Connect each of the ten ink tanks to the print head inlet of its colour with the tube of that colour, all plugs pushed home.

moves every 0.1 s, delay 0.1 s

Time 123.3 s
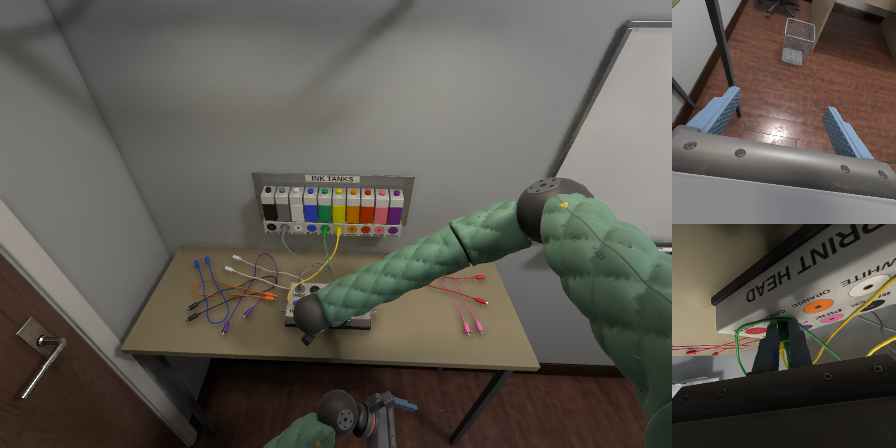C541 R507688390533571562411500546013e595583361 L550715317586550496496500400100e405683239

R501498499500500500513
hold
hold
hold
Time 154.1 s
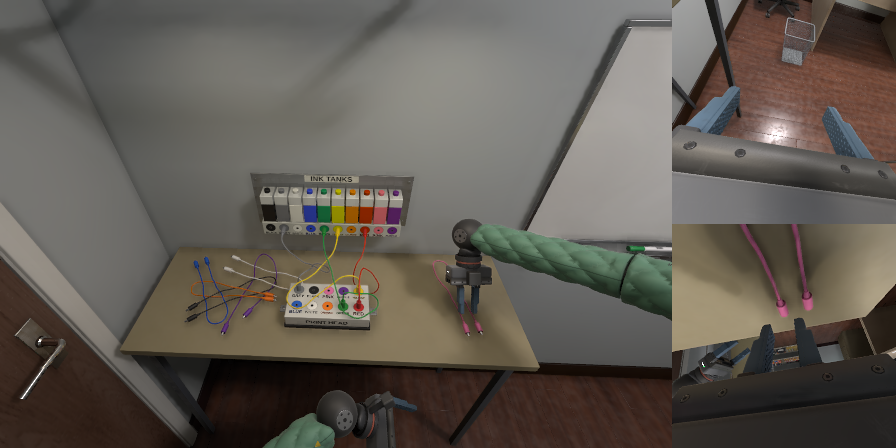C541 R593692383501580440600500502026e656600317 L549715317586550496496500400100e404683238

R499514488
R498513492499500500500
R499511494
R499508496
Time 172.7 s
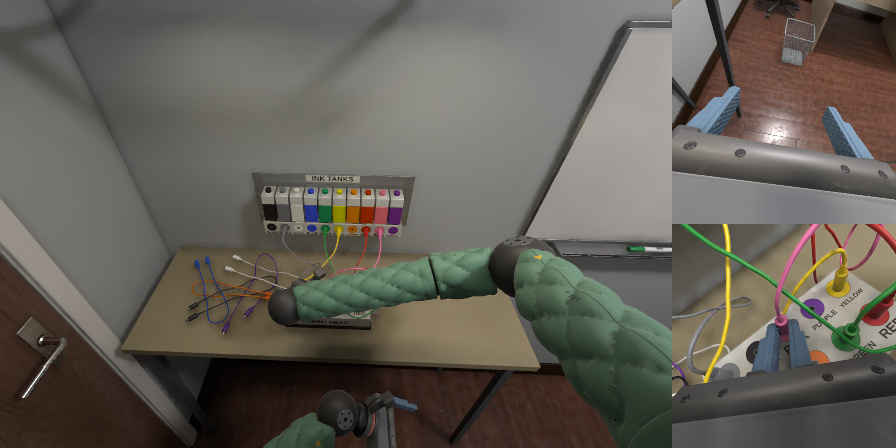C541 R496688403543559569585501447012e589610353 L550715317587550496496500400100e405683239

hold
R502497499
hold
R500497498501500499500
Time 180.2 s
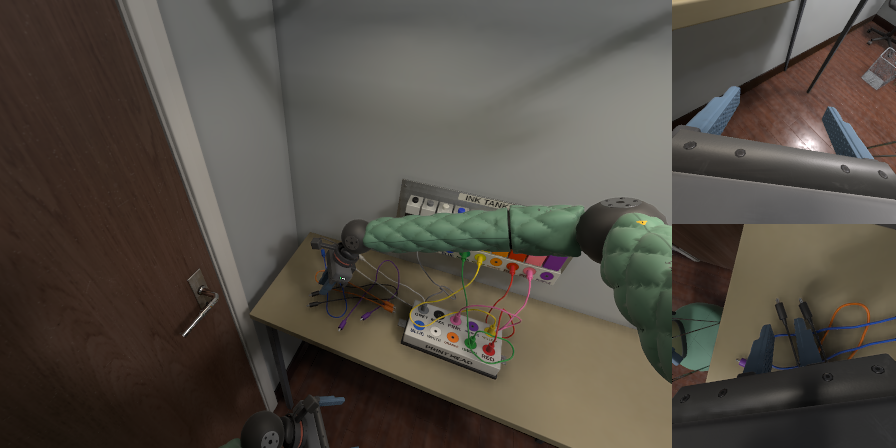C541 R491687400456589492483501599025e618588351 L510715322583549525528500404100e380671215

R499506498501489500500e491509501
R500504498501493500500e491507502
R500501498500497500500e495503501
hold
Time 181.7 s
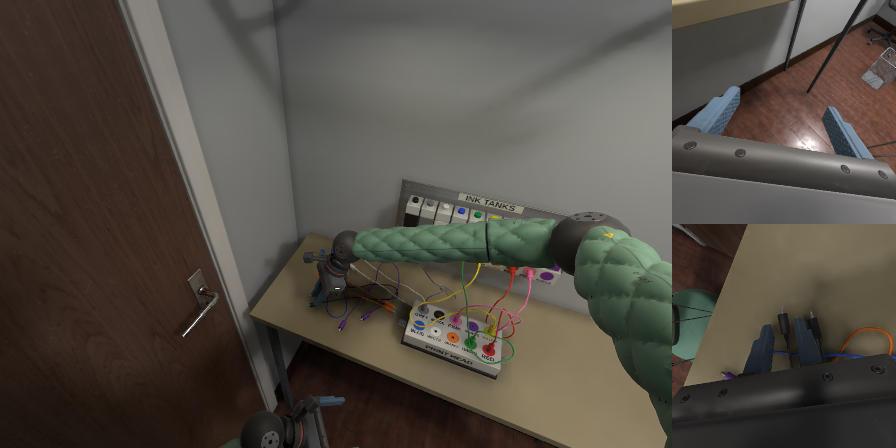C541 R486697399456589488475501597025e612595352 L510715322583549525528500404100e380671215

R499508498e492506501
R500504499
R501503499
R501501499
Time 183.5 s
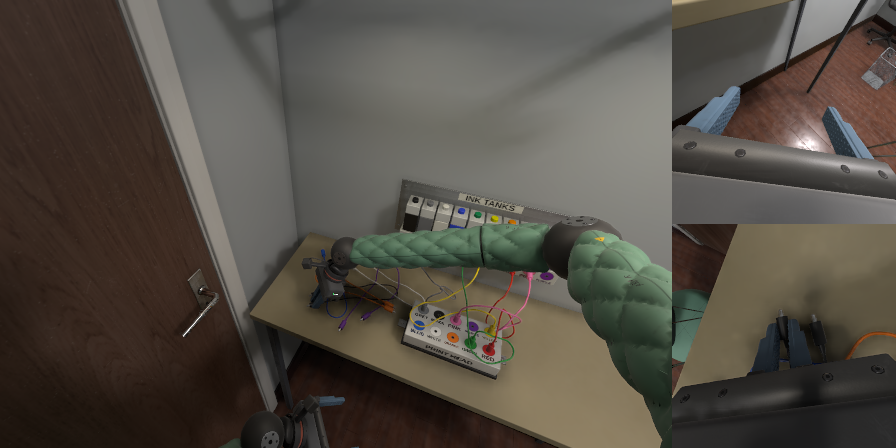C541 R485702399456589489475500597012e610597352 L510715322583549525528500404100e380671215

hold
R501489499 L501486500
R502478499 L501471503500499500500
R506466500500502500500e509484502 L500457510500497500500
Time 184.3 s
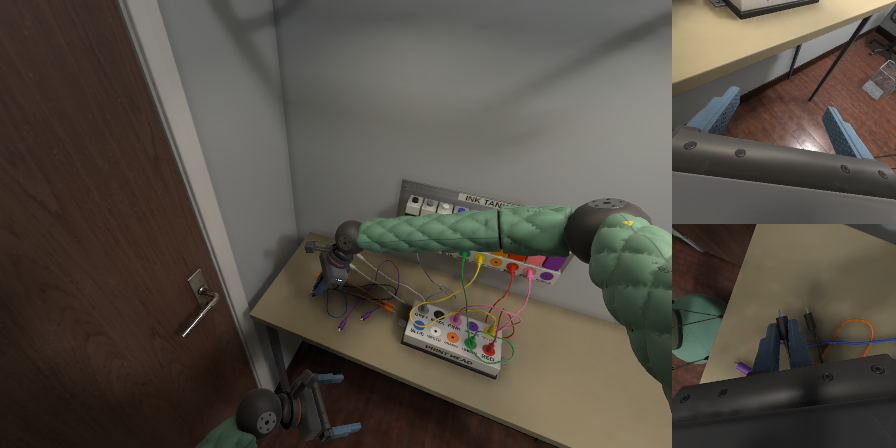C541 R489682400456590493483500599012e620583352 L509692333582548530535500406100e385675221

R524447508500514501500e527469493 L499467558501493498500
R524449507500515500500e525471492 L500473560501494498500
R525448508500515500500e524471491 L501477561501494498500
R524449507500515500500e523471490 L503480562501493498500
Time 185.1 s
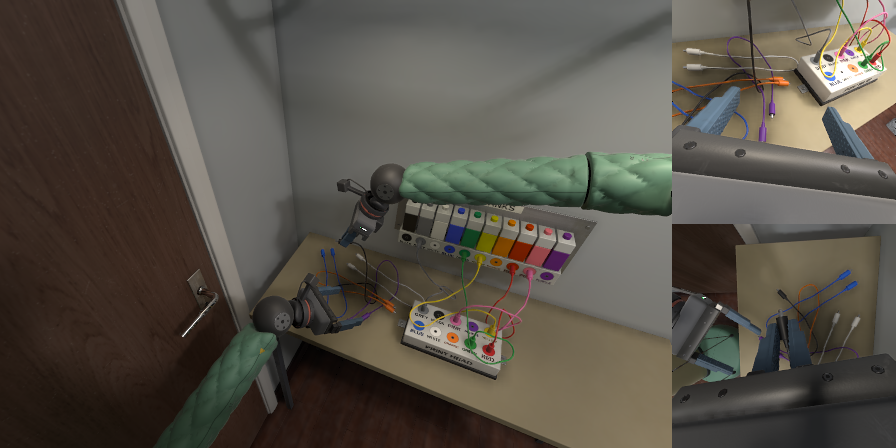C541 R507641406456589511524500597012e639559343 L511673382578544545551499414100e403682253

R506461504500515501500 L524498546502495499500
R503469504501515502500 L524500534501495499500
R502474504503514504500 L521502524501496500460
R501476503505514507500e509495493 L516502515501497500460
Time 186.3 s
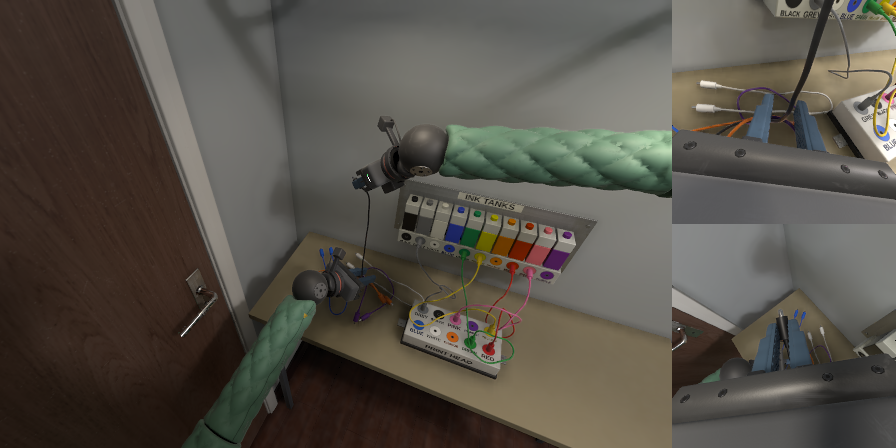C541 R514600412454566559579500561012e655551330 L526680407574541554559500419026e424683270

R503443499512515507500e500496500 L498525498
R504443499511515506500e497495503 L498520498e502499501
R504444499510514504500e493492506 L499513499e501498504
R503447499508514503500e490487509 L500505500e502496505
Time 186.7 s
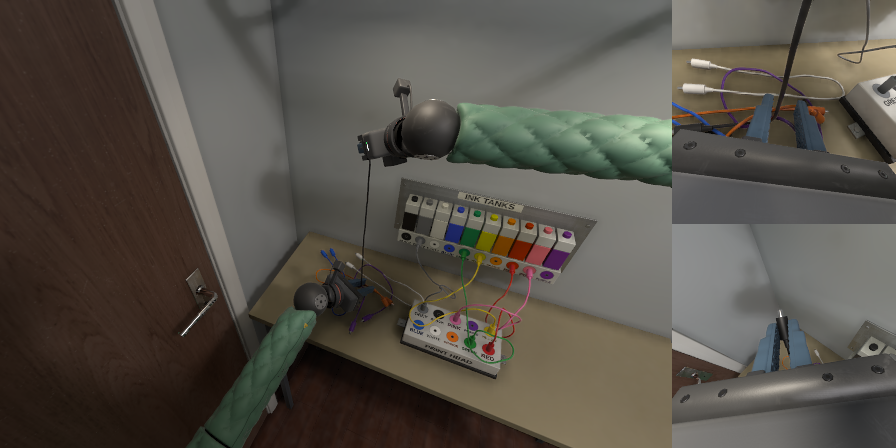C541 R517574413465549580592500540012e655548330 L525692407574541554559500419026e424684267

R502456499506513502500e488487510 L499503499e502500505
R501460499505511501500e489487509 Le502499505
R501467498503508500500e492490507
R501474498502506500500e494491505
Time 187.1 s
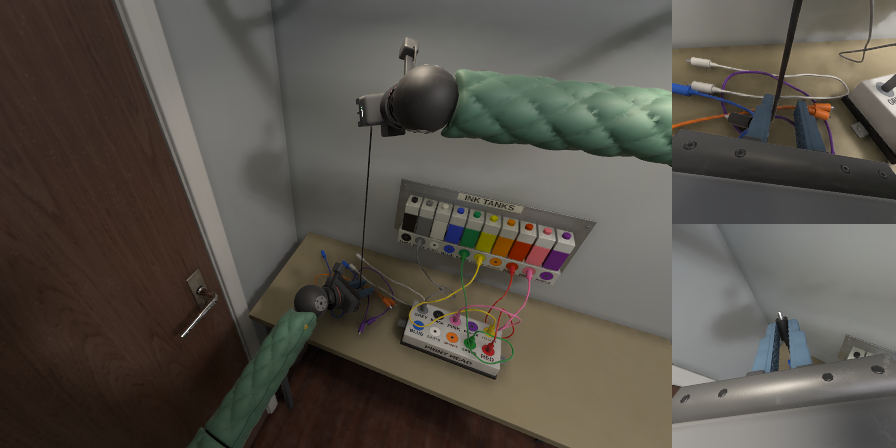C541 R519559413479543588597500524013e651542334 L526692408574540554559500419026e424684268

R501479498503504500500e496493503
R500483498e497498502
R499498498e500503501
hold
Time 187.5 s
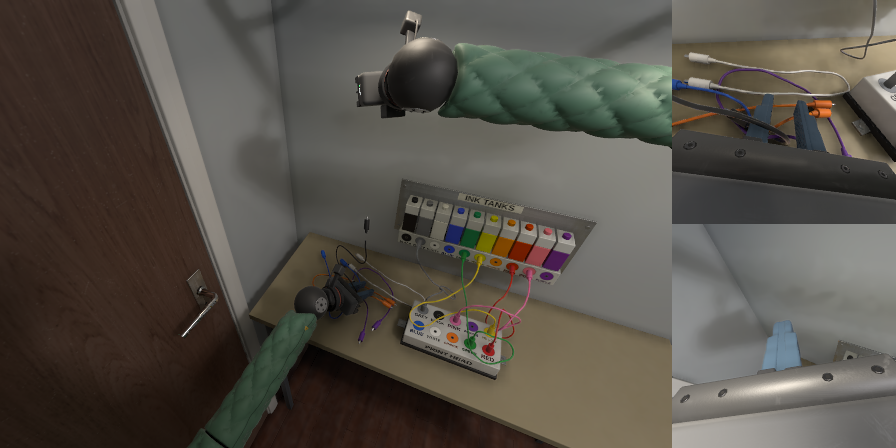C541 R519552413483541590598499519000e650539334 L526694407574541554559500419026e424684267

hold
hold
R498498498
hold
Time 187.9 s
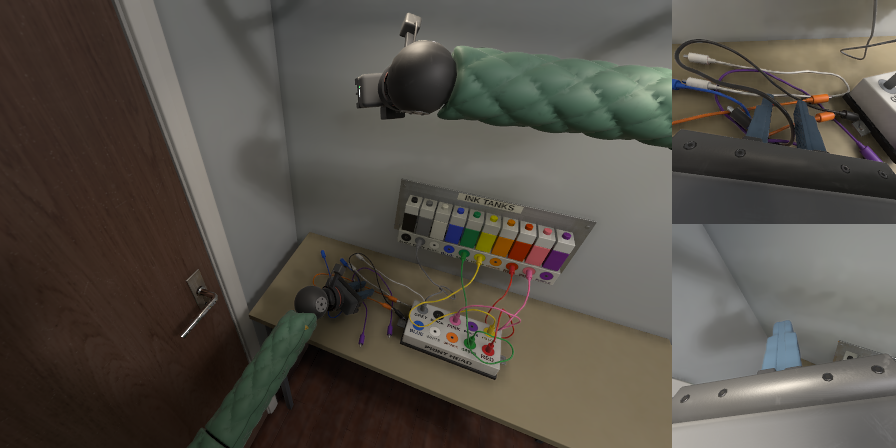C541 R519553413483541590598499519000e650540334 L526694407574541554559500419026e424684267

hold
hold
L495496496
L489494492
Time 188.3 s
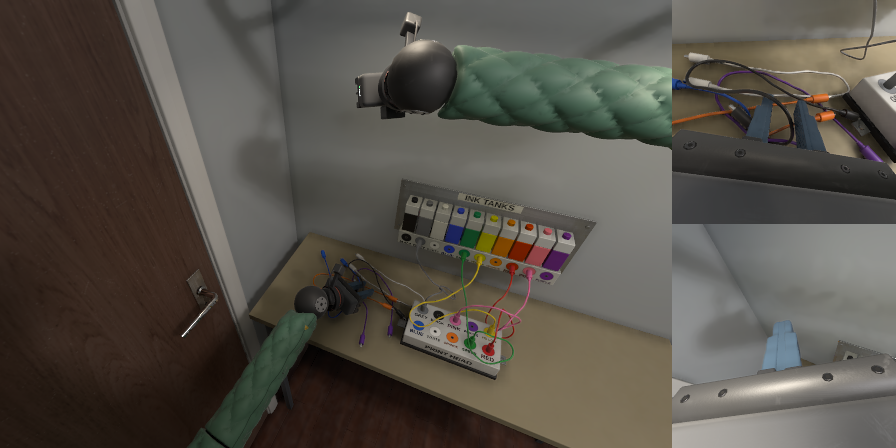C541 R519552413483541590598499519000e650539334 L526693407574541554559500419026e423684267

L482490487
L478487484
L477487482
L479488483
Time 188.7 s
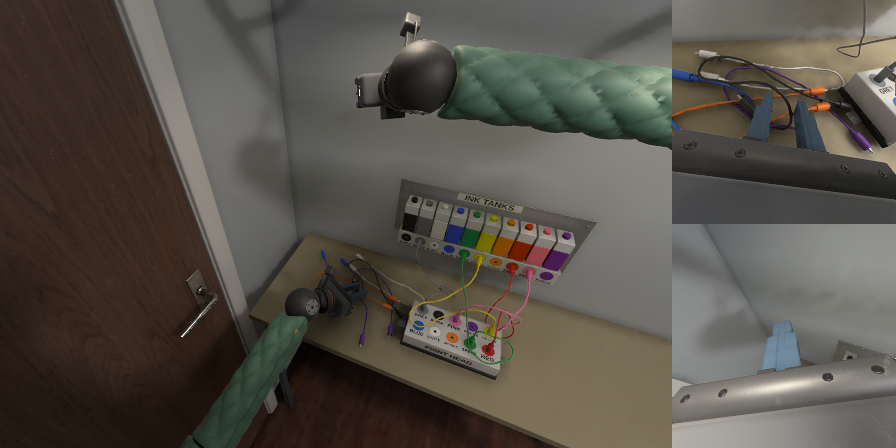C541 R519552413483541590598499519000e650539334 L518690402574541554559500419026e416684261

L486492489
hold
hold
hold
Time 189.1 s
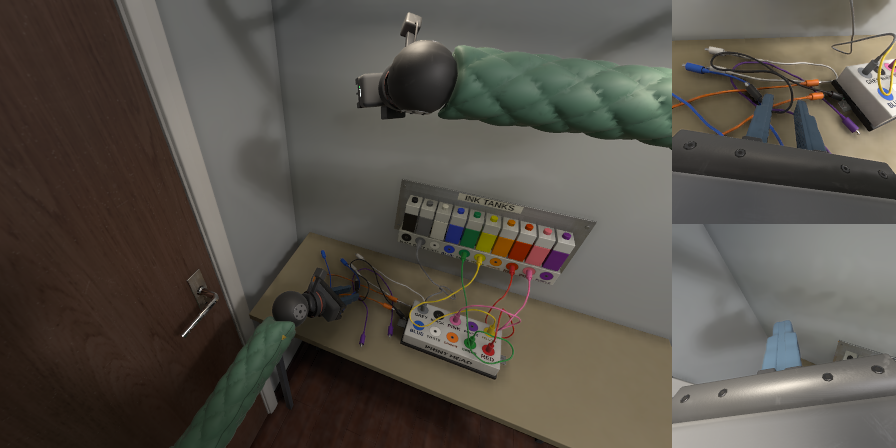C541 R520552413483541590598499519000e650540334 L514687399574541554559500419026e414684259

hold
hold
L498498498
L497498498
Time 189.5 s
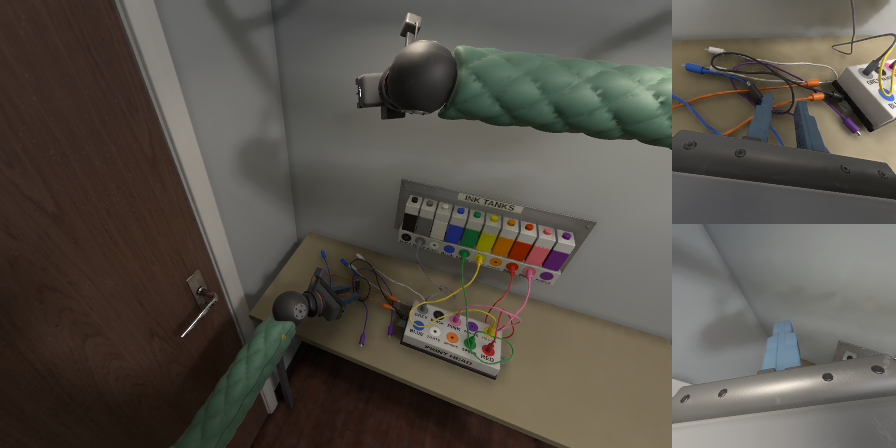C541 R519553413483541590598499519000e650540334 L514687399574541554559500419026e413684259

hold
hold
hold
hold
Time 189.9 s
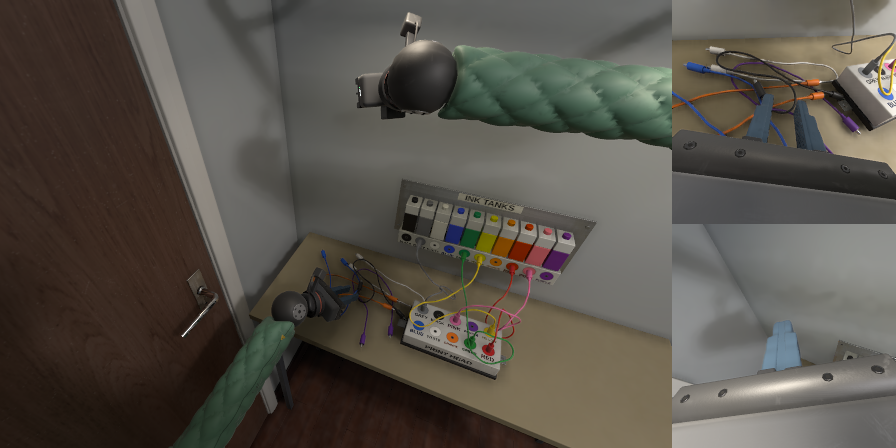C541 R519552413483541590598499519000e650540334 L513687399574541554559500419026e413684259

hold
L499498499
hold
hold
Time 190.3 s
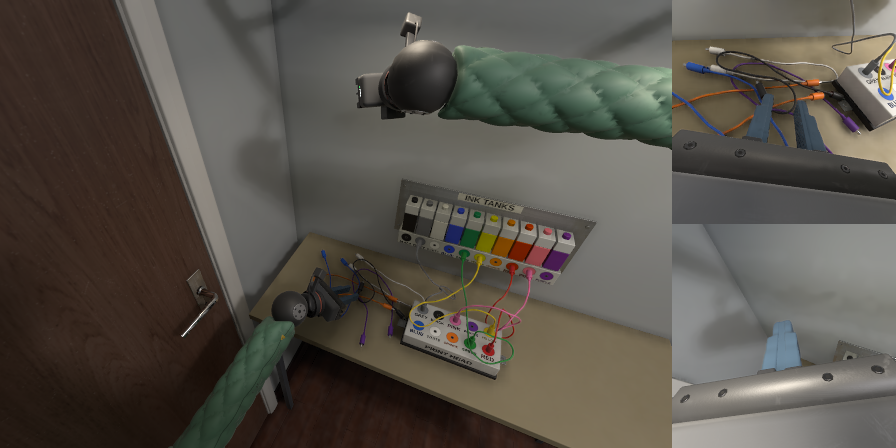C541 R519553413483541590598499519000e650540334 L513687398574541554559500419026e413684259

hold
L493492492500500500540
L487486483500500500540
L485485469500501500540
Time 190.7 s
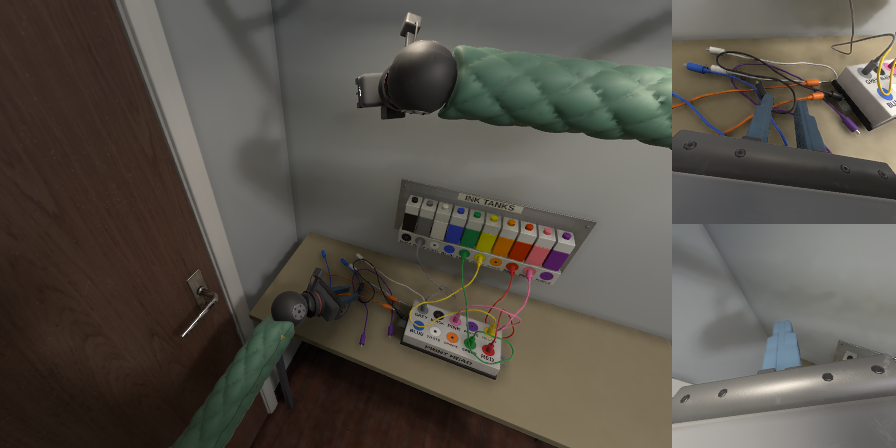C541 R519553413483541590598499519000e650540334 L512685396574541554559500419041e410683256

L488488457499501501540
L491493448499501501530e488500463
L495497445499502501500e490499459
L498501443499502502500e490498458
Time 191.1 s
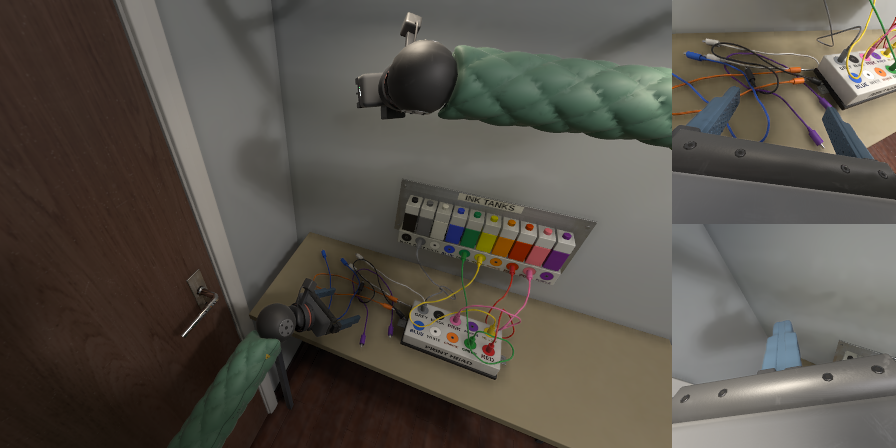C541 R520552413483541590598499519000e651540334 L507682378574542552558499419100e405683239

L499504442
L500508443499502501500
L501510444499502501500
L501514445499502502500
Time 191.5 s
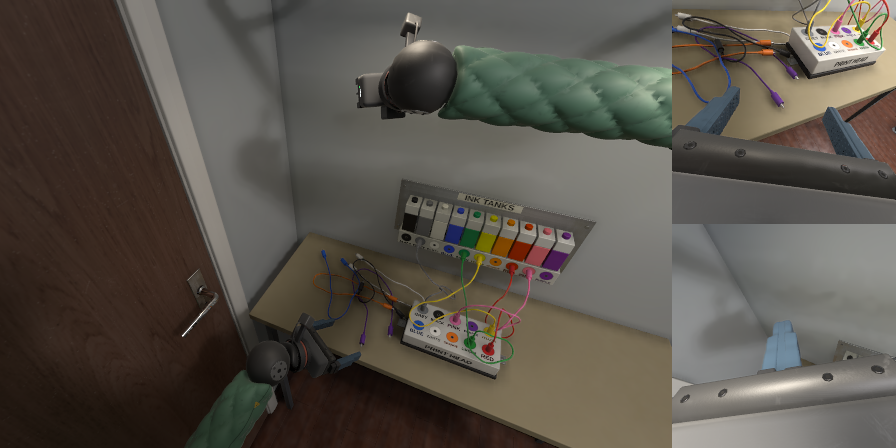C541 R520552413483541590598499519000e650540335 L507684355574545550556500417100e400680219

L501519445
L501525451499502501500
L502532455499502501500
L501536466499502501500
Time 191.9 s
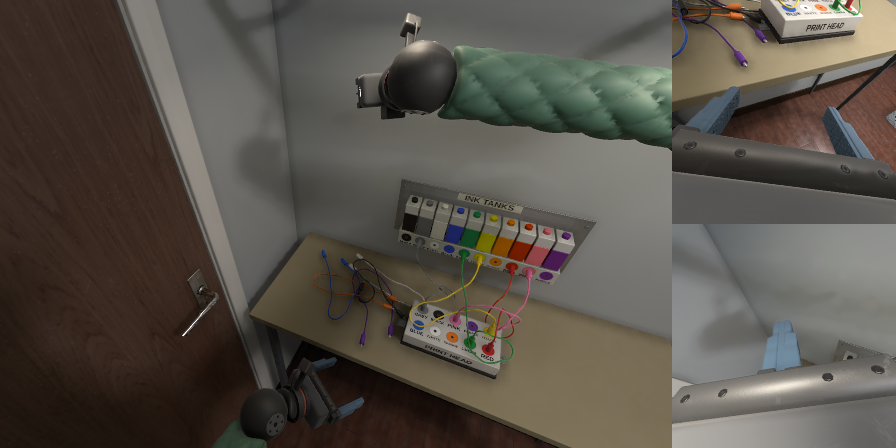C541 R520552414483541590598499519000e650540335 L508692335574547548554500416100e397676205

L500539476499501502500
L499535487499501502500
L500529492
L499520497
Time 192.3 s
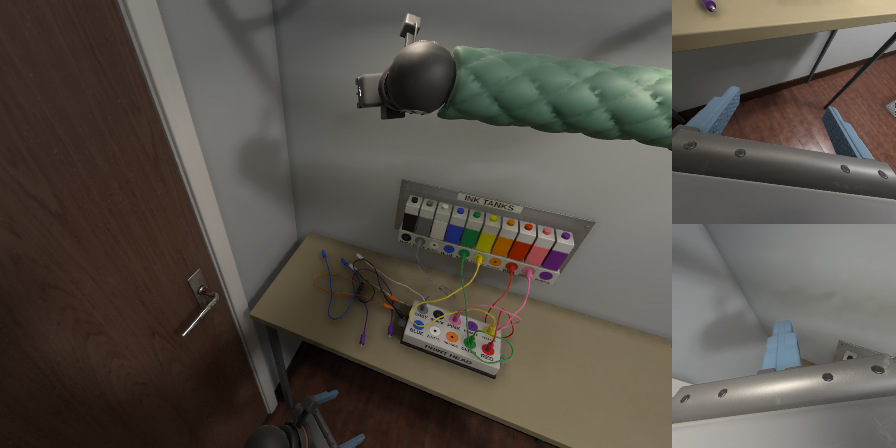C541 R520553414483541590598499519000e650540335 L508709325574550546553500415100e393673198

L499513498
L499505499
L500501499
hold
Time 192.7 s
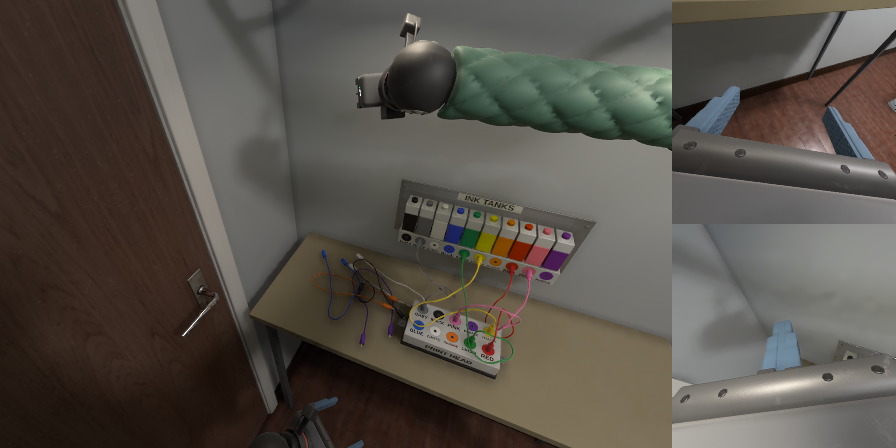C541 R520553414483541590598499519000e650540335 L508714324574550546553500415100e392673198

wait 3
L500499499
L500499499500501500500
hold
hold
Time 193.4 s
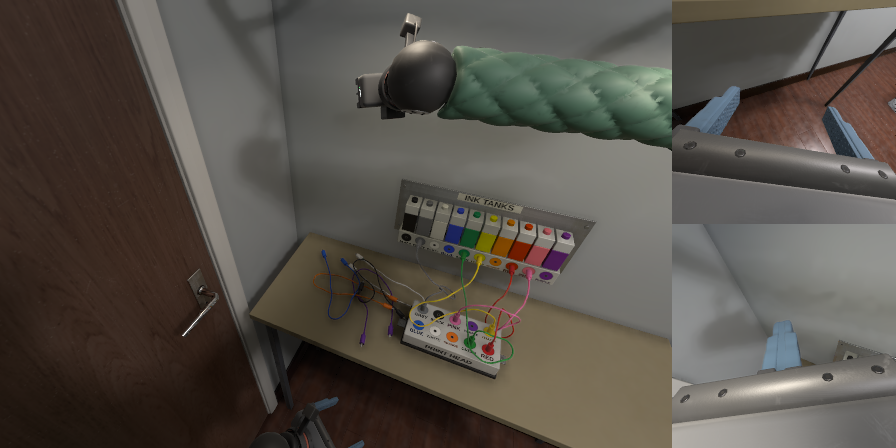C541 R520553414483541590598499519000e650540335 L509714324574550545552500415100e392673199

hold
Re499508502
Re498521504
Re495531506
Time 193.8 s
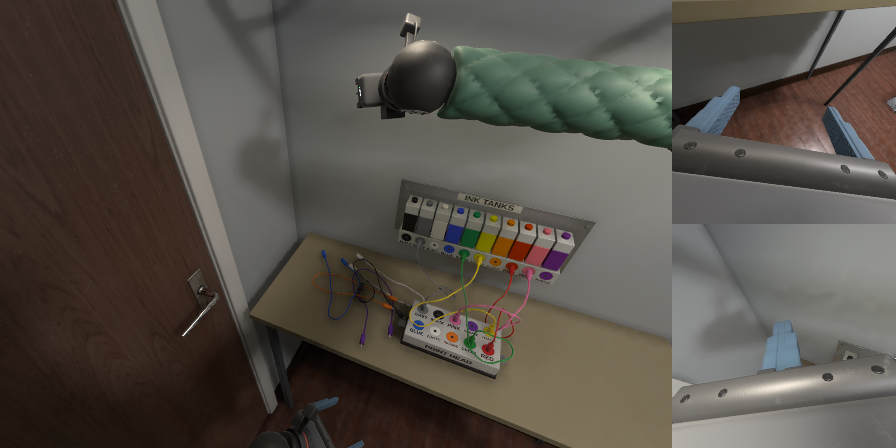C541 R520552414483541590598499519000e650543336 L509714324574550545552500415100e392673199

Re495534506
Re495534505 L500499500
Re493533505
Re492536505
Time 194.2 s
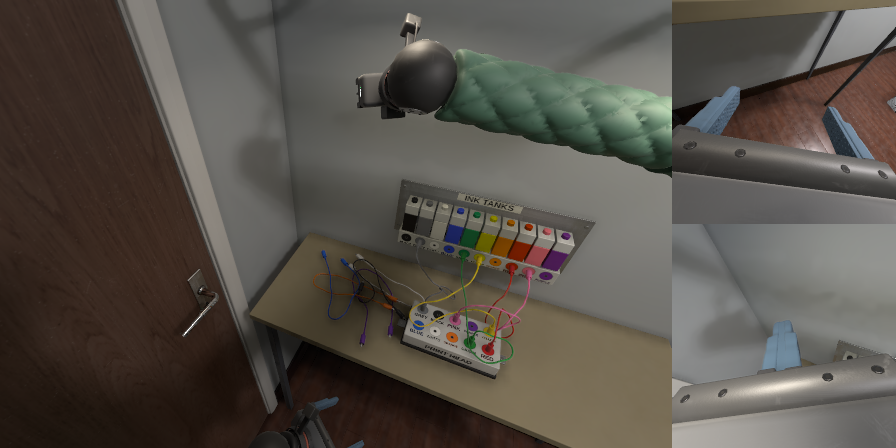C541 R520553414483541590598499519000e648557338 L509715324574550545552500415100e392673199

Re490534505
Re490535504
Re488533504
Re489533503
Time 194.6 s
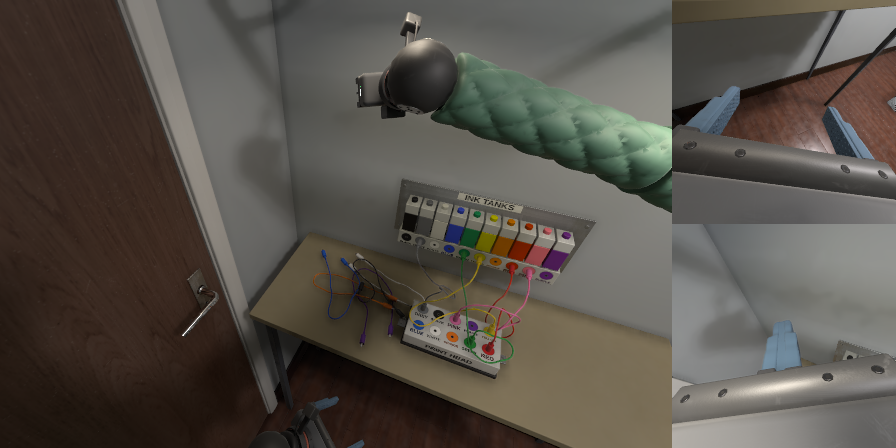C541 R520552414483541590598499519000e645570339 L509714324574550545552500415100e392673199

Re487535503
Re484535503
Re485533502
hold
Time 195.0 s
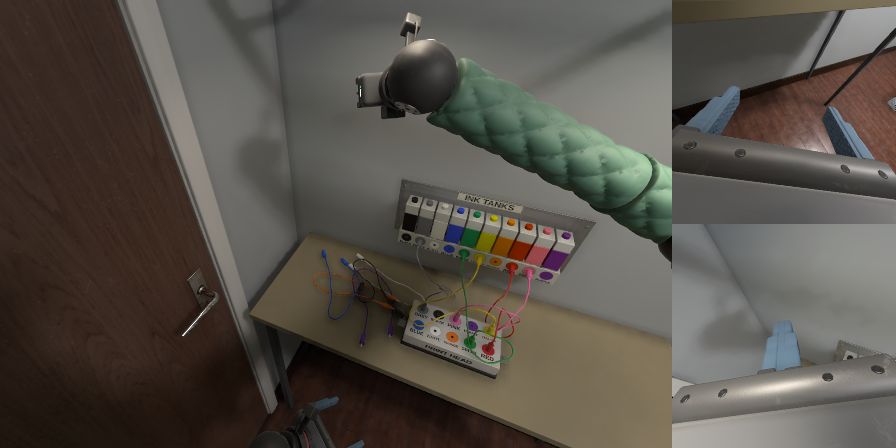C541 R520553414483541590598499519000e639584340 L509714324574550545552500415100e392673199

hold
hold
hold
R498503491500499500526
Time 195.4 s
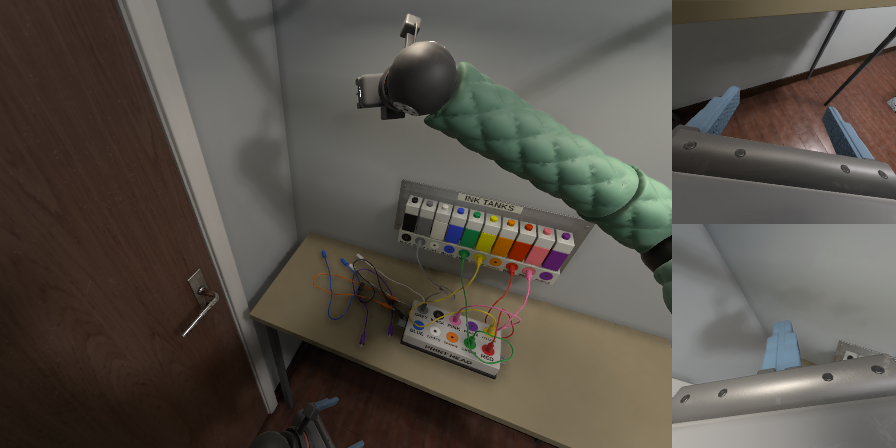C541 R520553414483541590598499519000e639585340 L509715324574550545552500415100e392673199

R496509484500496500500
R495518480499489500500
R494526480497481499500
R495531480496476498500
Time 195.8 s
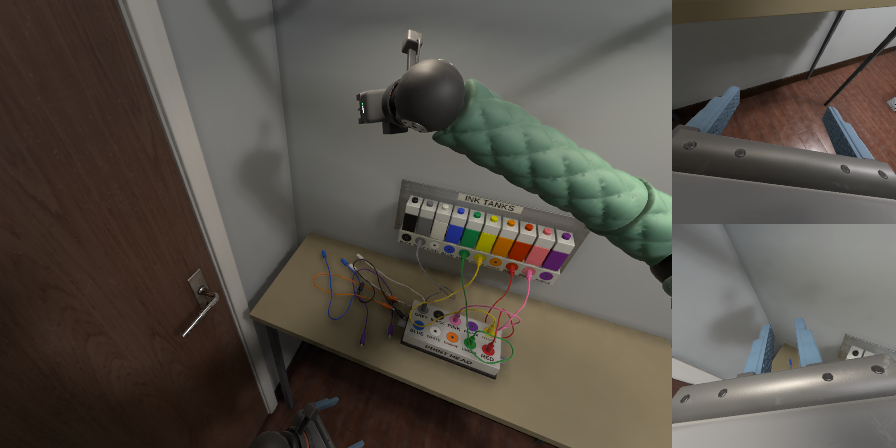C541 R518560407470542585594499534026e645590334 L509715324574550545552500415100e392673199

R495535480496473498500
R495535481497472498500
R495536482497471498500
R496536483497471497500
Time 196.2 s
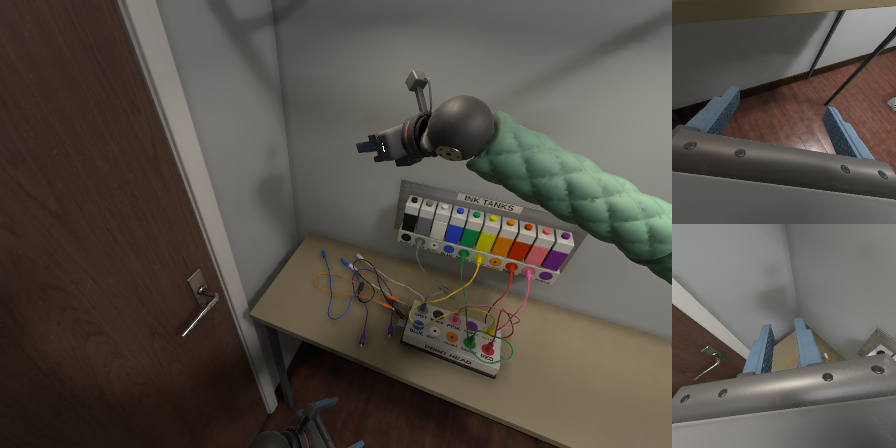C541 R516576399441548565573499568026e657593321 L509715324574550545552500415100e392673200

R497536484497472497500
R497536485497472497500
R499535486497472497500
R500536486498472496500
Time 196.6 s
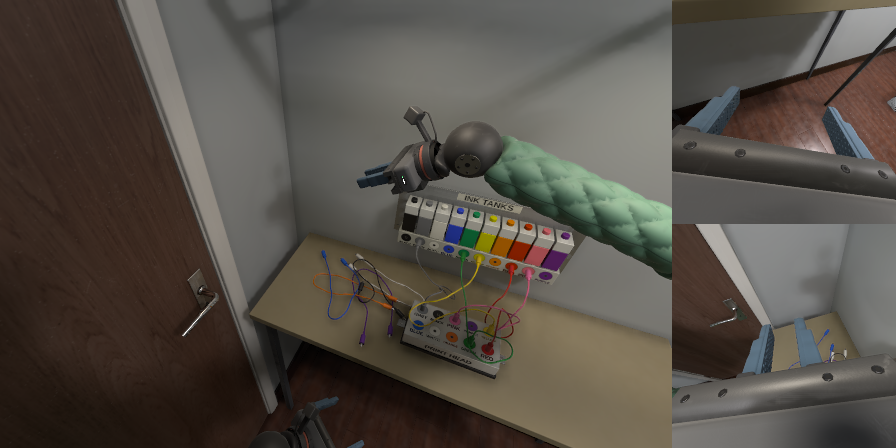C541 R515592393423553534540499592026e663592314 L508715324574550545552500415100e392673200

R501536486499473496500
R501536487499473496500
R503537487500472496500
R504536488500471496500
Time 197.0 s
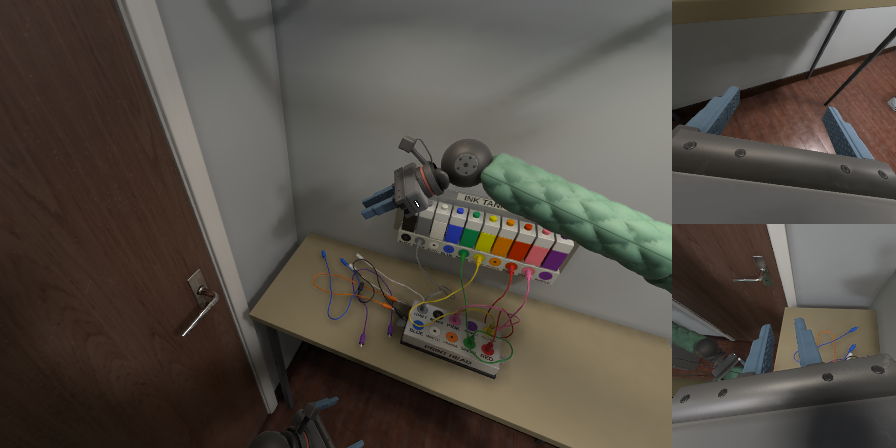C541 R517608388419558501501499600026e661598314 L508715324574550545552500415100e392673200

R504536489500472496500e482514514
R505536491501472496500e481511516
R506536492502472496500
R507537492502472495500
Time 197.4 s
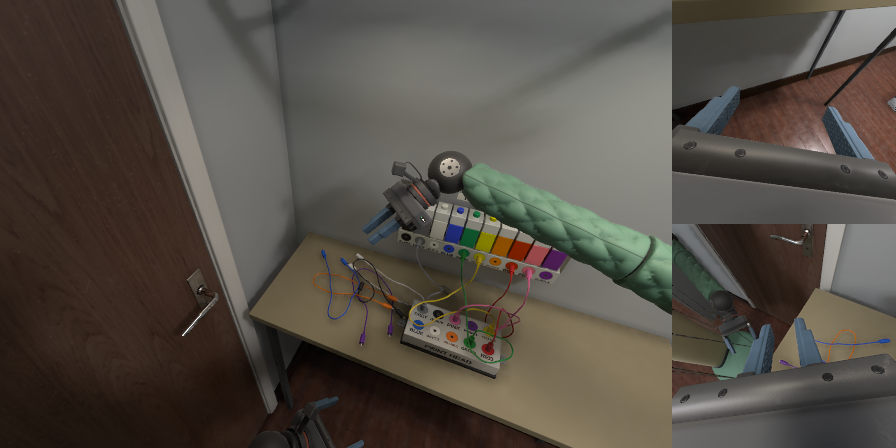C541 R519623385428562469460499592026e653603319 L508714324574550545552500415100e392673199

R508536493503473495500
R509537495503472496500
R510536497503473496500e475505520
R510537498503472496500e474503521
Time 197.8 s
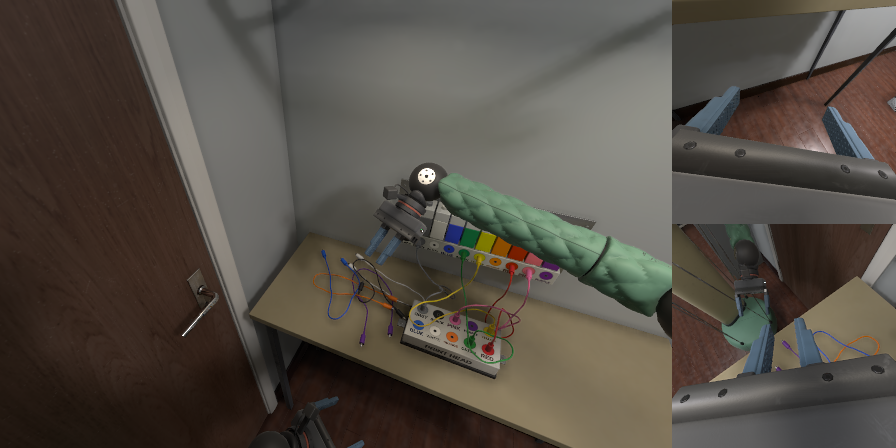C541 R524640383449567447427499569026e644607326 L509714324574550545552500415100e392673199

R511535499504473497500e474503520
R511536500504472497500e473504519
R512536502504472498500e473503518
R512536503504472498500e474498519
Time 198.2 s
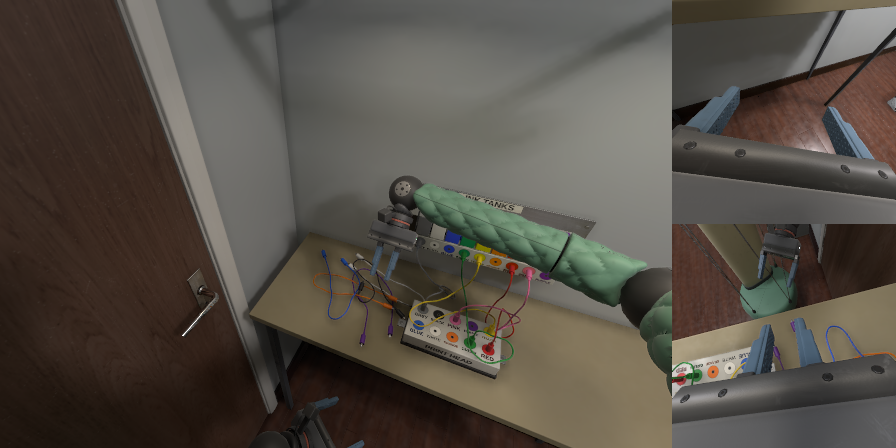C541 R529655383475571434406499534026e634608333 L509714324574550545552500415100e392673199

R513536505505473498500e477486523
R513535507505473499500e478475527
R513534509505472499500e477472527
R514533511505472500500e476477524
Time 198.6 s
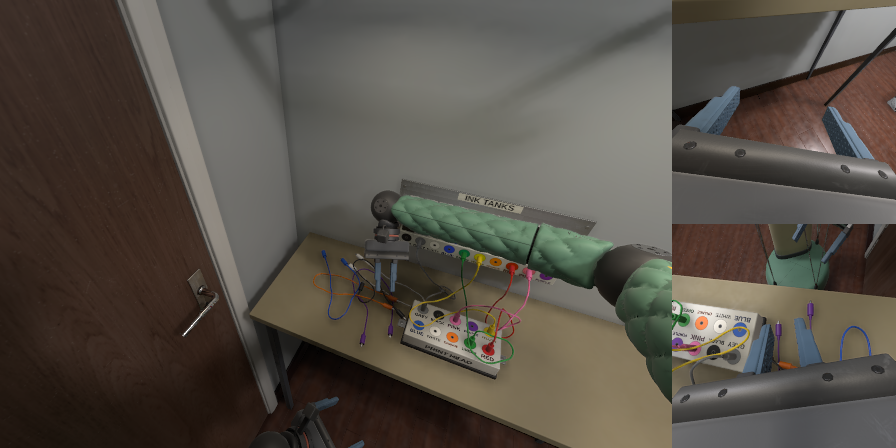C541 R535671386503575434400500495026e626600343 L509714324574550545552500415100e392673199

R515533512505472500500e476489518
R514529513504475501500e479499511
R512525513504477501500e480502509
R510520512504482501500
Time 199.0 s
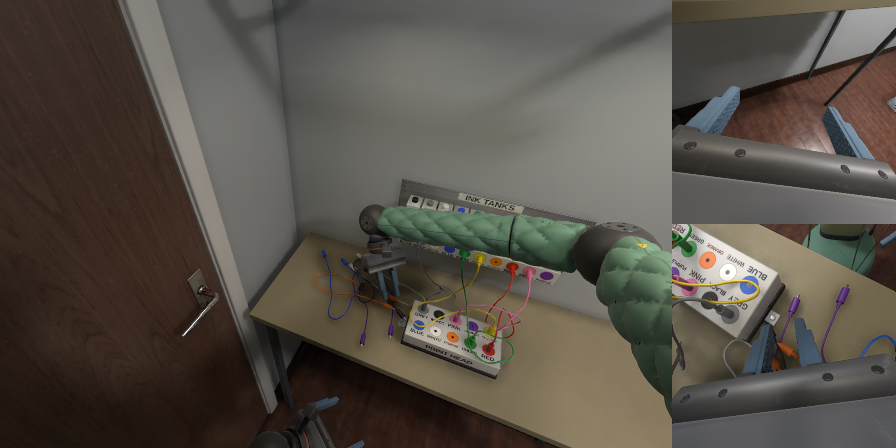C541 R541684392525579444409500459026e619597348 L509714324574550545552500415100e392673199

R508516510503485501500
R506510508502490501500
R503506505501493501500
hold
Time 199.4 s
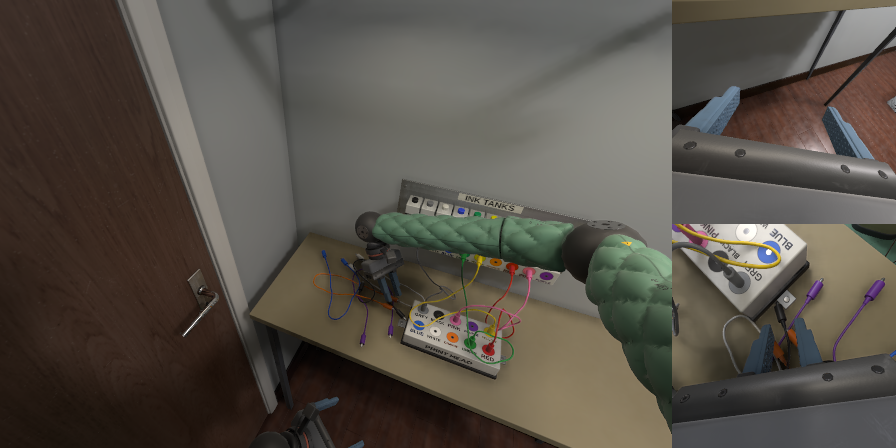C541 R543690396533581451417500444026e616597349 L509714324574550545552500415100e392673199

hold
hold
R504501494504498502492
R508505489507496505500
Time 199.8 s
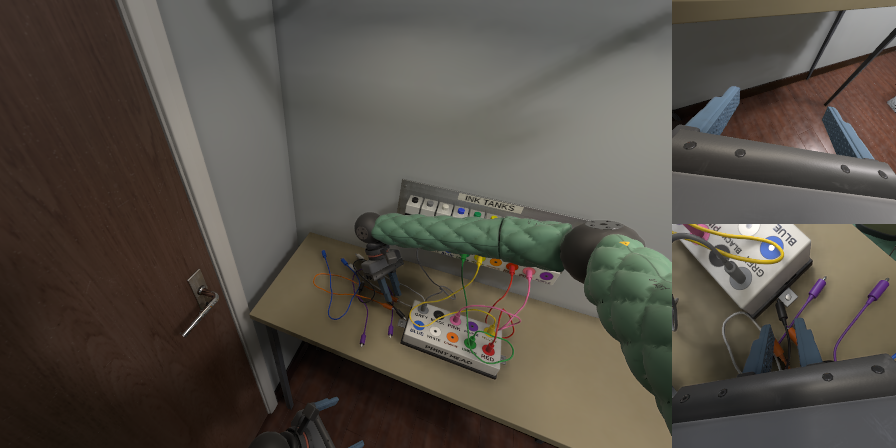C541 R544691395533582453418500442026e618597348 L509714324574550545552500415100e393673199

R511510487509495507500
R511512488510494508500
R508513491509495507500
R505513494507496505500
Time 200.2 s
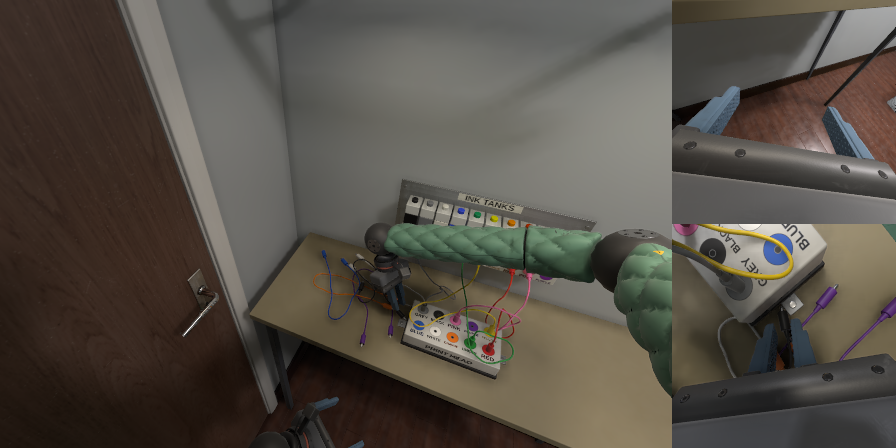C541 R548696391527591467423500436018e628598342 L509714324574550545552500415100e392673199

R502512496
R501509498
R499505499
R500502499
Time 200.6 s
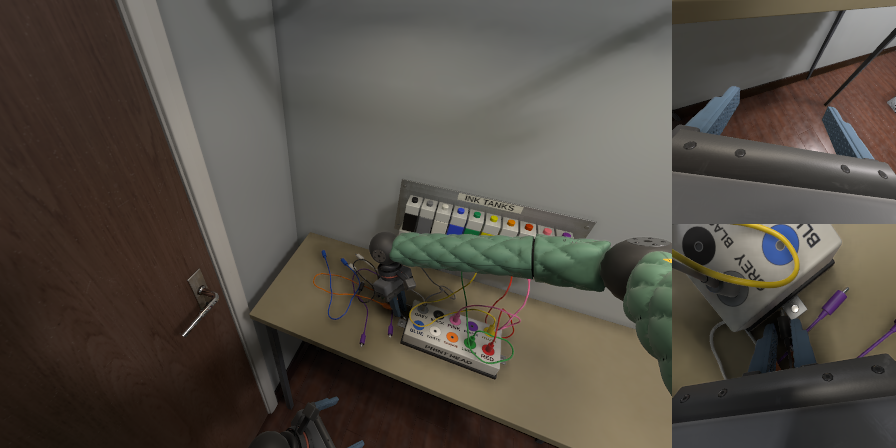C541 R548700390526592471424500434018e630599341 L509714324574550545552500415100e392673199

R500500498
R500499498500500500482
hold
hold
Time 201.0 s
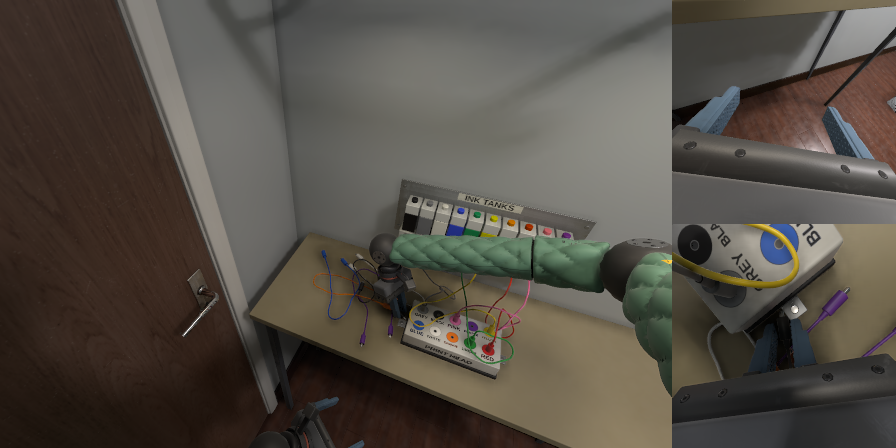C541 R548701390526592470424500434013e630600341 L509714324574550545552500415100e392673199

hold
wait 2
R500489499e500493503
R499477499
R496465499500504500500
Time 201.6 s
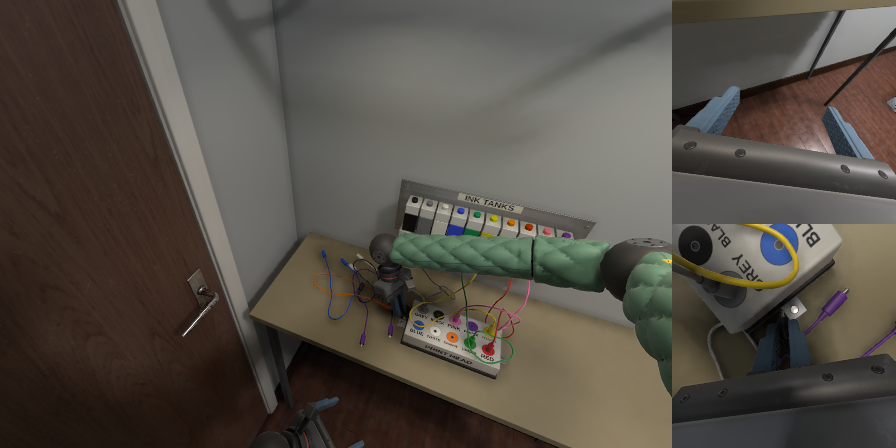C541 R549698390526592471424500434013e631597341 L509714324574550545552500415100e392673199

R492458497500508500500
R488450497500513500500
R485447495500518500500e504484503
R480445495500523500500e504483503
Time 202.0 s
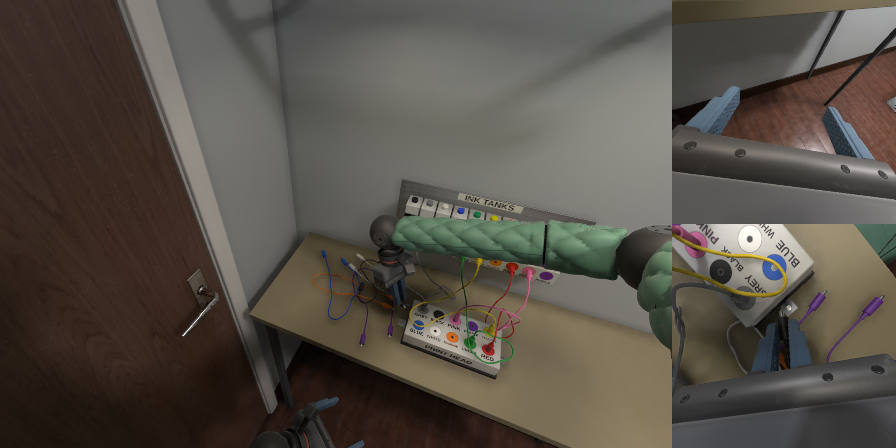C541 R545680389521592468416500446013e634590341 L509714324574550545552500415100e392673199

R477446495500526500500
R474446495499528500500
R472445497499529500500
R471446499500528500500e497487506
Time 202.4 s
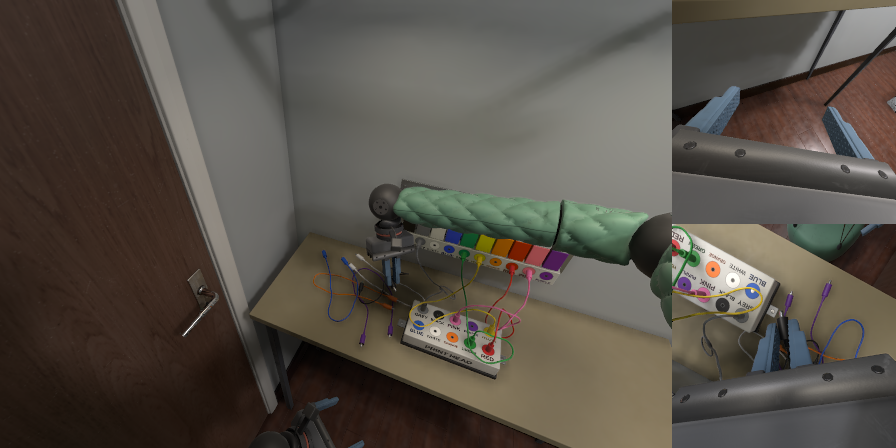C541 R535657388507592462402500482012e636585342 L509714324574550545552500415100e392673199

R471446499500528500500e498483506
R471445500500528501500e497484506
R472446501500529501500e496485506
R472446503500529500500e495484507
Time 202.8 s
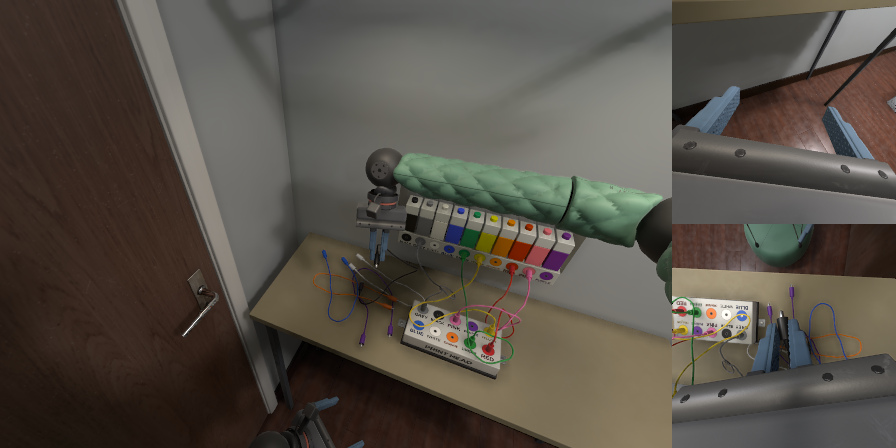C541 R523635388491592463403500523012e636577344 L509714324574550545552500415100e392673199

R474445504499528500500e495482507
R475445505499529501500e496481506
R478445505499529501500e497480505
R481445506499529501500e498481504
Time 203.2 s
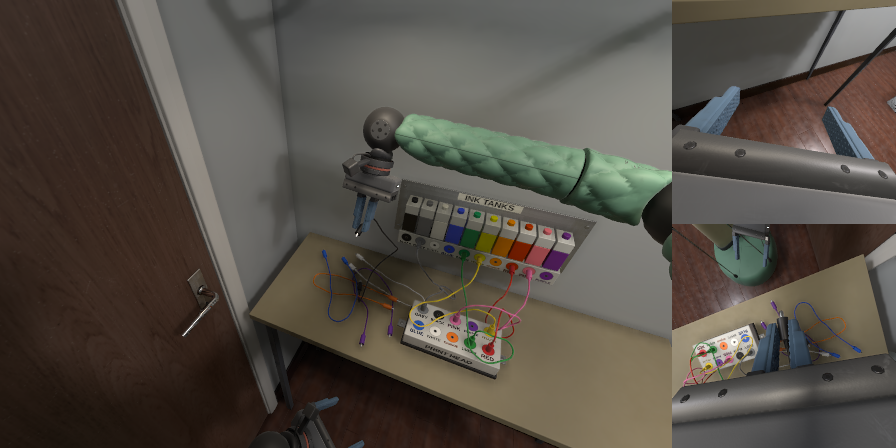C541 R512612390476592469421500561012e635568346 L509714324574550545552500415100e392673199

R484446507498528503500e500482502
R488452507497528505500e504484499
R491460508496528507500e509490495
R494472509496528509500e512499492
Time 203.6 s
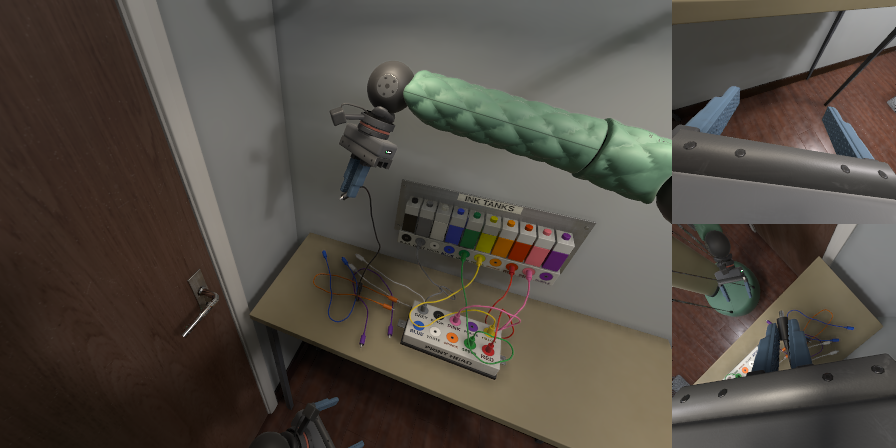C541 R506591394461590479452500588012e638561345 L509715324574550545552500415100e392673199

R496481510497529510500e515506489
R498487509498528512500e518510486
R499486510499528513500e519506485
R500486510500528514500
